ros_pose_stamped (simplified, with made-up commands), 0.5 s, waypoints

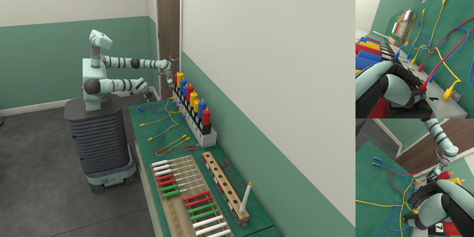R 378 -335 236, 18 -9 -98, 45 89 0, 21, tips 13 22 104, 20 56 106, 6 57 105. L 631 -47 135, 27 -4 -96, 14 99 0, 5, tips 15 -30 104, 20 -49 106, 5 -47 106. Base. Camera 135 -1644 1076, 26 76 -60, 95 -32 0
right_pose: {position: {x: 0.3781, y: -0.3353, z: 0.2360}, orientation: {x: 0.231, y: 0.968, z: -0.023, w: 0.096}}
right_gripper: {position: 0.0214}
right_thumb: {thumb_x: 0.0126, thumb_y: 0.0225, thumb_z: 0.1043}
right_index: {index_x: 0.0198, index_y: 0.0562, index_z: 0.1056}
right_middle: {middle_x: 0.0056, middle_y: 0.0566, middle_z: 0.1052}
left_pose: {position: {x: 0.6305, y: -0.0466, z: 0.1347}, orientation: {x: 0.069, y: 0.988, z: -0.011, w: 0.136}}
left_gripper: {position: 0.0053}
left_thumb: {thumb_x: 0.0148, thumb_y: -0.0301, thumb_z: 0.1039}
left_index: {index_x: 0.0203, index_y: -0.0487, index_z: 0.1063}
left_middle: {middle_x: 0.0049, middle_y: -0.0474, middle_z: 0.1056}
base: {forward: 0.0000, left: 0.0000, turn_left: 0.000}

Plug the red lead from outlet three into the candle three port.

right_pose: {position: {x: 0.3820, y: -0.3449, z: 0.2208}, orientation: {x: 0.306, y: 0.947, z: -0.026, w: 0.097}}
right_gripper: {position: 0.0215}
right_thumb: {thumb_x: 0.0128, thumb_y: 0.0225, thumb_z: 0.1043}
right_index: {index_x: 0.0199, index_y: 0.0571, index_z: 0.1055}
left_pose: {position: {x: 0.6293, y: -0.0455, z: 0.1352}, orientation: {x: 0.069, y: 0.988, z: -0.010, w: 0.137}}
left_gripper: {position: 0.0132}
left_thumb: {thumb_x: 0.0147, thumb_y: -0.0259, thumb_z: 0.1033}
left_index: {index_x: 0.0192, index_y: -0.0521, index_z: 0.1061}
left_middle: {middle_x: 0.0051, middle_y: -0.0516, middle_z: 0.1052}
base: {forward: -0.0002, left: -0.0002, turn_left: 0.000}
